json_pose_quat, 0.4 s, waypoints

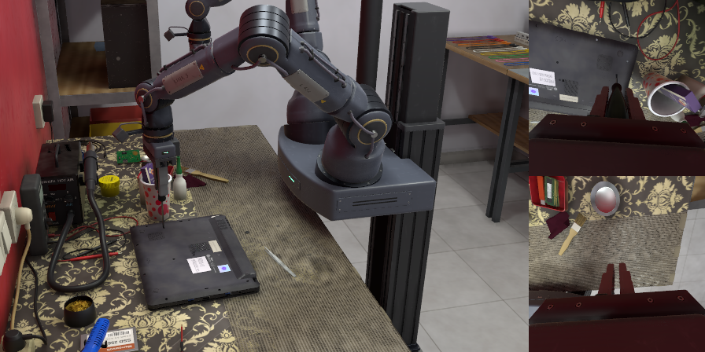R 341 -378 233, 0 0 -100, 0 -100 0, 8. L 508 113 127, 0 1 -100, 18 -98 -1, 26. Base. Camera 588 1452 747, -22 -89 -41, -97 23 1
{"right": {"position": [0.341, -0.378, 0.233], "rotation": [0.002, -1.000, -0.002, 0.000], "gripper": 0.008}, "left": {"position": [0.508, 0.113, 0.127], "rotation": [0.003, -0.996, -0.092, -0.002], "gripper": 0.026}, "base": [0.000, 0.000, 0.000]}

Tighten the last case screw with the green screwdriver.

{"right": {"position": [0.341, -0.378, 0.232], "gripper": 0.009}, "left": {"position": [0.506, 0.115, 0.123], "rotation": [0.002, -0.938, 0.348, 0.001], "gripper": 0.000}}
